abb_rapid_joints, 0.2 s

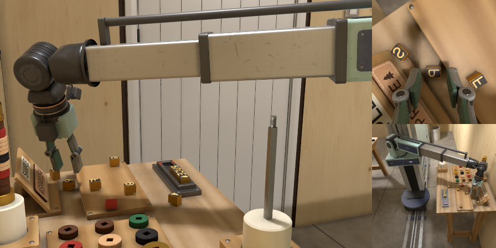R joints -61 86 186 179 -20 -86 -88, 520 677 842, 30 -17 -94, -51 -86 0, 33. Torso joints 626. Base. Camera -353 719 1140, 91 -32 -24, -33 -94 0
MoveAbsJ [-60.7,85.8,185.6,178.5,-20.2,-86.4,-87.5], vmax, fine, tool0;
g_MoveTo 33.2;
Set_torso [625.9];
Set_base [0.0,0.0,0.0];

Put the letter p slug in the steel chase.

MoveAbsJ [-60.4,84.2,187.7,180.7,-20.3,-85.6,-85.2], vmax, fine, tool0;
Set_base [-0.1,0.0,0.0];
